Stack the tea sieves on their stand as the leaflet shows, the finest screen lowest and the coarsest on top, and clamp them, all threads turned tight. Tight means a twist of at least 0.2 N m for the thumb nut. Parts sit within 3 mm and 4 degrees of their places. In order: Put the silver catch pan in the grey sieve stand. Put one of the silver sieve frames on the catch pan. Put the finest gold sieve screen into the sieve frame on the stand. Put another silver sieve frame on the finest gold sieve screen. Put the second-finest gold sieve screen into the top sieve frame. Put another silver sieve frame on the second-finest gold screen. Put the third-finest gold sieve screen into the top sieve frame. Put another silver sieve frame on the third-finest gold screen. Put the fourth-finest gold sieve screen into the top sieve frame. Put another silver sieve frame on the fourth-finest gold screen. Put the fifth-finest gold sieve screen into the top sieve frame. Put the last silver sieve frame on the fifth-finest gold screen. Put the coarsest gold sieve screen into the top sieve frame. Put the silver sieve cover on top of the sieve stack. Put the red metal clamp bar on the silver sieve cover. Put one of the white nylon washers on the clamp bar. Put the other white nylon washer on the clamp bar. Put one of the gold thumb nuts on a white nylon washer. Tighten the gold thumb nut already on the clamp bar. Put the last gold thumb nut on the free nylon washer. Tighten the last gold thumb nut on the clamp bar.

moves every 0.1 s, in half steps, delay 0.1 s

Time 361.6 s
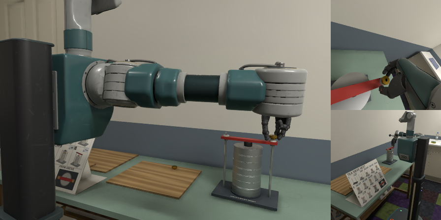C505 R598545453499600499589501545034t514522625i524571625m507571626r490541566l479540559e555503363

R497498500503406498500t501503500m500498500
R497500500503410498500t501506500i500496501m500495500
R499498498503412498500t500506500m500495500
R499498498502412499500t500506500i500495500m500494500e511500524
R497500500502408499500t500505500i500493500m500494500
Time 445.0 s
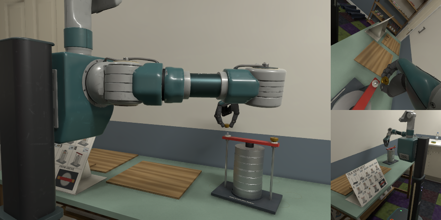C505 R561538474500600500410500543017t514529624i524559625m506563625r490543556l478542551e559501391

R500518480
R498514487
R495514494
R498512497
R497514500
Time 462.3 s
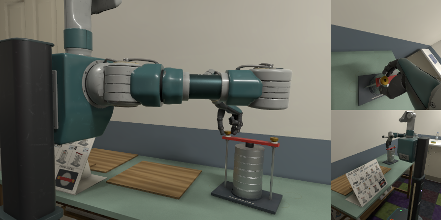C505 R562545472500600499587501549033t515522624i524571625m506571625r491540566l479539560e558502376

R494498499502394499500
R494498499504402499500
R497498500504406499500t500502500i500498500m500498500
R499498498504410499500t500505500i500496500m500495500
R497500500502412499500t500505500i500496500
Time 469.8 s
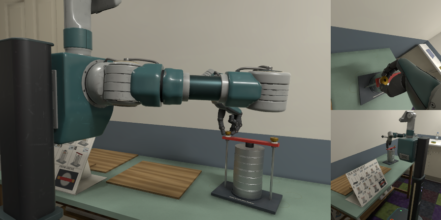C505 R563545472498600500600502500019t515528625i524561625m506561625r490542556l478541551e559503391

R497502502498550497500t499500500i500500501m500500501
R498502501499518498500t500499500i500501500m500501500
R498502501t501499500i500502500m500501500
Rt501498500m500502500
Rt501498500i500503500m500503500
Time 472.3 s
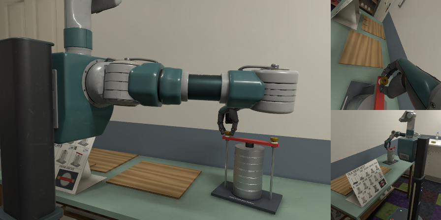C505 R561545472501600500434501575022t515525624i524562626m506562626r490540566l478539559e558503376

R496500498500434500500t500505499i499494498m500498498r500500499
R496500498500484500500t500510498i499492498m500497497r500500497l500500498
R498500497500544500500m500497498l501500497e498492457
R499500498498588501500r500500497
R497498500498606501500t502510498i498493498m500496499r500500497l501501498
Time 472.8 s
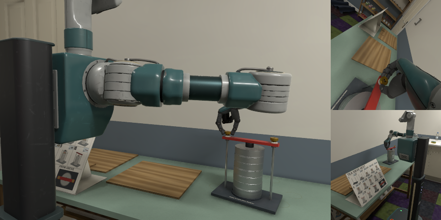C505 R561545472500600499428501569019t513527624i525560625m506561625r490540563l479539557e559503380

R498498501501606502500t504511498i498492498m500493498r500500497l500500498
R498498501501600502500t504512497r500500497l500500498
R497500500501594502500t504512497i498491497r500500497l500500498
R496500501501590502500l500501498
R496500501501588502500t504512497r500501498l500501498
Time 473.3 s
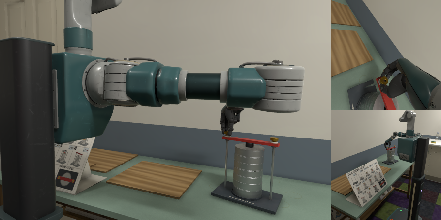C505 R562546472500600499508501600018t514527624i524560626m506561625r491540559l479540553e556501366

R496500501500588500500e503492508
R496500501500592500500
R496502501500600500500r499501499l500501499
R496502501498606501500
R497502502498610501500
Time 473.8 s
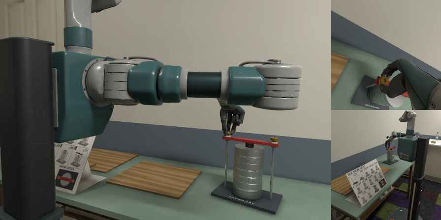C505 R563545472500600499575501566018t514527624i524560626m506561625r490541557l478542551e557501371

R497502502498614501500t505512497r500502499
R497502502500616500500
R496502501500592500500t502507499i499496499m500497499r500501500e500488584
R495502504500548500500t500501500i500501500m500501500r500499500
R495502504500516500500t500499500
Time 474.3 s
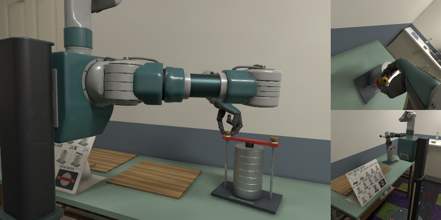C505 R563545472500600500598500480020t514526624i524560626m506561625r490543556l478542551e559500396

R497502502500504500500t501499500i500502500m500501500r500499500
Rt501498500i500502500m500502500
Rt500497500i500503500m500502500
Rt500495500i500510500m500509500r500500503l500499503
Rt501497500m500509500r500499504
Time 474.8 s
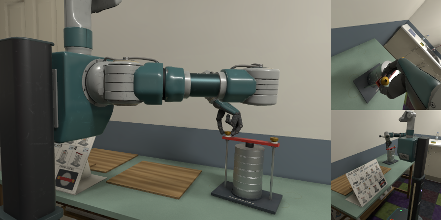C505 R563545472499600500598501478029t514522624i524565626m506567625r490542557l478541552e559500397

Rt501500500m500506500l501497504
R496500501500484500500t501502500m500501500r500499506l501499504
R496502501502440499500m500499500l500500503
R494502499502404499500r500500504l500500503
R495500496500388497500m500499500r500500502
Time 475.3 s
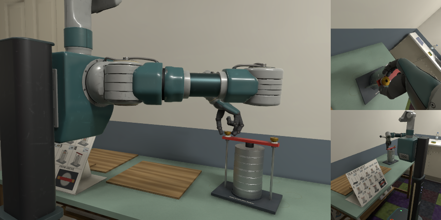C505 R563546473499600500600501506034t515522624i524571626m506572625r490540564l478540557e559500393

R494498499502386496500
R494498499503388498500l500500501
R494498499504394499500
R497496500504402499500
R497498500503408498500i499498500m500499500
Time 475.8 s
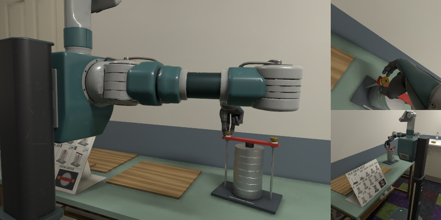C505 R562546473500600499549501587034t515523624i524571626m506571625r490540566l478539559e557501370

R497498500502412499500t500504501i499494500m500495500
R499500498502414499500i500494500m500495500
R499500498503412500500t500505500i500494500m500495500
R498500497502406499500t500501500i500494500m500495500e511498539
R496502498502400499500i500494500m500495500
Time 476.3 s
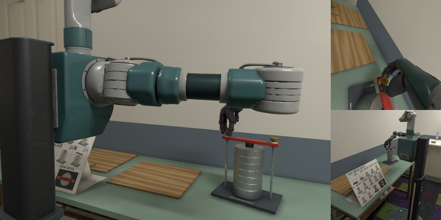C505 R561546472500600499462501593023t516526625i524563626m506564625r490540566l478539559e557502371

R497500500502394499500i500493500m500495500
R496502498500392500500t500506499i500497499m500499499e511504592
R496502498500422500500t500512497i499496498m500497498r500500498l501500498
Rt500518495i499495497m500495497r500500497
R497500500499528498500r500500497l501501497
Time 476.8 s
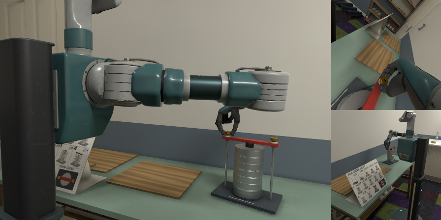C505 R561546471499600500410499544018t517527625i524560625m506561625r490540564l479539558e559503387

R497500502499578498500t499515496i499494498r500500497
R497498502500602500500t499513496i499495498r500500497l500500498
R498498504501606502500t500510498i499496499m500496499r500500497l500500498
R498498504501600502500t501511497r500500497l500500498
R497498502501594502500r500501497l500501498
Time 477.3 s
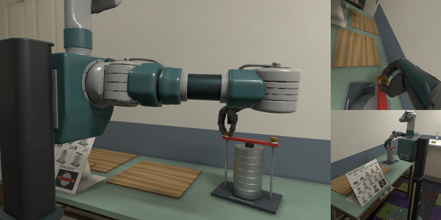C505 R561546472500600499472501596019t515527624i524560625m507562625r490540560l479540554e557502370

R497498502501588502500t502514496i499495498m499494497l500501498e494488472
R497500502500586503500t502515496r500501498l500501498
R498500501498588501500l500501498
R498500501498592501500r499501499
R498500501498596501500
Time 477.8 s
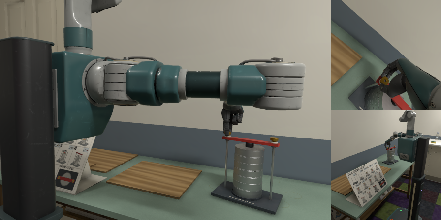C505 R562546472500600500542501591018t515528624i524559625m506562625r490541557l478542551e556500366

R500502503498602501500
R500502503498610501500t503515496r500502499
R500502500497614502500
R500502500496616501500
R500502500496602501500t503510498i499497500m500496499
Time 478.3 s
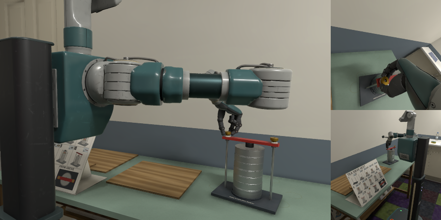C505 R563545472499600501600501506018t514528624i524559625m506562624r490543556l478542551e559502389

R497502500496562501500t501502500i500499500m500499500r500499500
R497502500496524501500t500499500i500501500m500501500
Rt500498500i500502500
R496502498498502501500t500498500i500503500m500501500
R496502498t501498500i500503500m500502500
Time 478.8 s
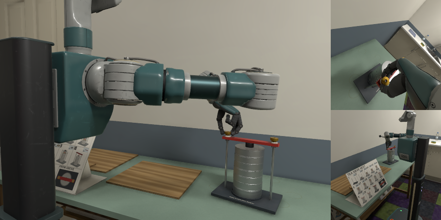C505 R563545473500600500598500479022t513526624i524560625m506564625r490542556l478542551e559503397

Rt501495500i500508500m500506500r500499502l500499501
Rt501497500i500508500m500506500r500497503l501497503
Rr500499506l501498505
R498500497i500503500r500499504l500499503
Rr500500503l500500502
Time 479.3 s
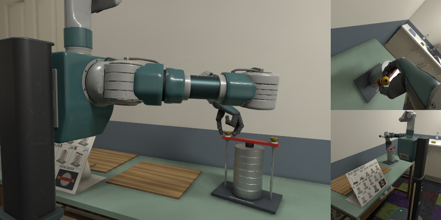C505 R563545473499600500598501478033t514522624i524570625m506571625r490540561l479539555e559503397

Rr500500502l500500502e500470500
Rr500500502
Rr500500502l501500502
R497502500499498498500r500500502
R497500500499468498500r500500502l500500502
R496500501502422499500
R495498496502394499500l500500501
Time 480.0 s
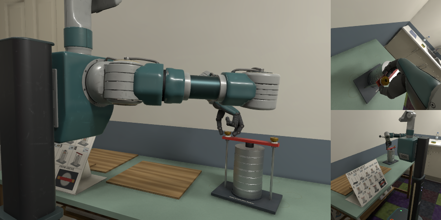C505 R563546473499600499600500494034t514522624i524571625m506571625r490540565l479539559e559503391

R495498496502386499500
R494498499502388499500
R494500499503390498500
R496498498503396498500
R498498497504404499500
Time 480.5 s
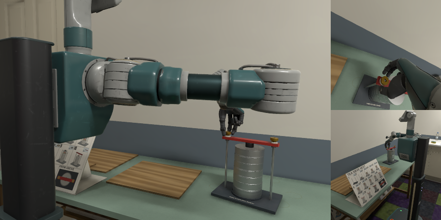C505 R562546472500600498558501581034t515522624i524571625m506571625r490540566l479539559e556503369

R497498500504410499500t500503500i500498500m500498500
R499500498503414498500t500506500i500496500m500495500
R499500498502414499500
R497500500500410500500t500505500i500496500m500495500
R497500500502404499500t500499500i500496500m500495500
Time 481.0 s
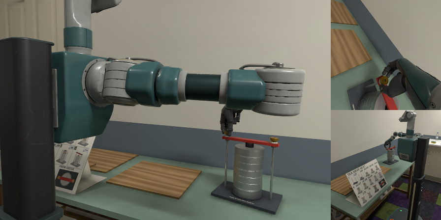C505 R562546472501600499489501599026t515526625i524567625m506567625r490540566l479539559e556503367

R496502498502398499500i500496500m500495500e515484564
R496502498500392500500t500499500i500496500m501500500
R498498497502400499500i500496501
R496504498500438500500i500496500
R497502500499490498500t500504499i500499499m500499499
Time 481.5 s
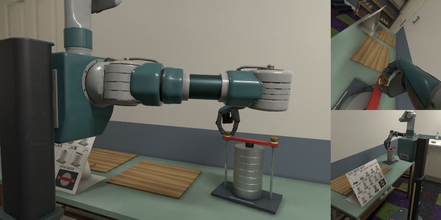C505 R561545472500600500414500552023t515525625i524562626m507564625r490540566l479539559e559503385

R497500500497550500500t501510498i499497498m499496499r500500499l500500499e498490454
R499500498498592501500t501515496i499495498m499494498r500500497l501500497
R497500500501606502500t502515496i499494498m500494498
R496500501501604502500i498492498m500493498r500500497l501501497
R496498501501598502500t504513497r500500497
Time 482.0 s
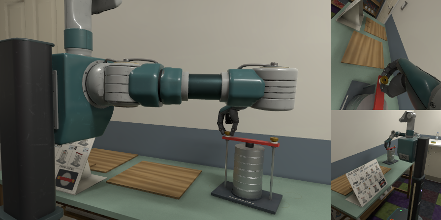C505 R562546472500600499445501584019t513528624i524562625m506562625r490540563l479539557e558501375

R496498501501592502500r500500497l500500498
R496498501500588500500r500500497l500500498
R496500501500588500500
R497500502500588500500t503514496r500501497l500501498e501492512
R497500502498594501500
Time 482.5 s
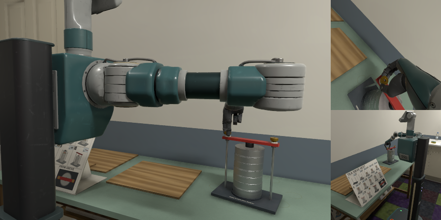C505 R562546472500600499533501594019t514528624i523562626m506562625r490540559l479540553e556500367

R497502502498600501500
R498502501500606500500r499501499l500501499
R498502501500612500500e512492590
R498502501498614501500
R498502501497614500500m500495498r500501499
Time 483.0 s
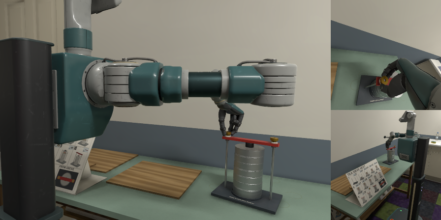C505 R563545472499600501596501529019t514528624i523561625m506561625r490541557l478542552e559499386

R498502501497588500500t502507499i500497499m500498499
R498502501497546500500t500501500i500501500m500501500r500499500
Rt501499500r500499501
Rt501499500i500502500m500501500
Rt501499500i500503500m500502500
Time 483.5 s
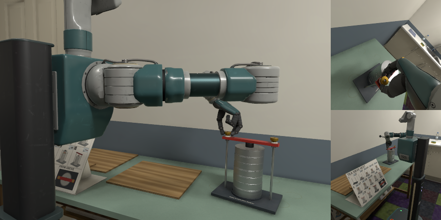C505 R563545472499600500598500479022t513525625i523562625m506562625r490541557l478542551e559499397

Rt501498500i500504500m500504500
Rt501495499i500507500m500507500r500500503l500500502
Rt501496500i500506500r500499504l500499503
Rt501499500l500499503
R497500500502494499500t501502500m500502500r500500505l501497504
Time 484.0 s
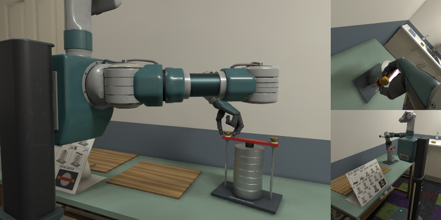C505 R563545472500600500598500479034t514521624i523570625m506570625r490540560l478541554e559499397

R496500501502456499500r500500504l501498503e501494462
R496500501502414499500r500501503l501499504
R496498498502392499500r500500502l500500502
R493500498502388499500t500502500i500497500m500498500l500500502e491502394
R494500499503388498500t500504500i500495500m500496500
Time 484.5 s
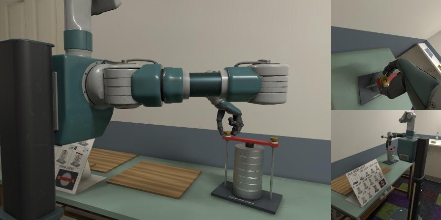C505 R563546472499600499596501529033t515523624i523571625m506571625r490541565l479539559e559499384

R494498499503392498500t500504500i500495500
R496498498503398498500t500504500i500495500m500496500
R497498500503406498500t500503500i500495500m500496500
R497498500503410498500t500503500i500495500m500496500
R499498498503412500500t500498500i500495500m500496500
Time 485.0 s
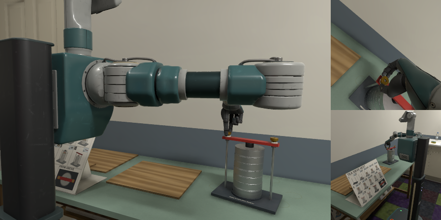C505 R561546472500600499524501597021t516527624i523563626m506565625r490540566l479539560e556500366

R499500498503416500500t499501500i500499500m500501500
R500500500503440500500t499507498i500497498m500498499r500500499l500501499
Rt500514497i499495498m500497499r500500497l501500497e504496509
R497500500500520500500t500516496i499493498m500494498l501500497
R496500501500558500500t499511498i499494499m500497499r500500497l501501497
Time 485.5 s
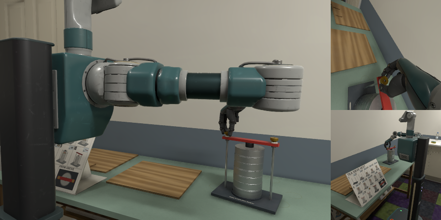C505 R562546472500600500476500597020t516528624i524562625m506563625r490540564l479539558e556500368

R497500502500580500500t500510498i499494498r500500497l501500497
R498500501500586503500r500500497l500500498
R498502501500586503500t503512497m500496498r500500497l500500498
R498502501498592501500t503514496i499493498m500495498r500501497l500500498
R500502503498600501500t504515496l500501498
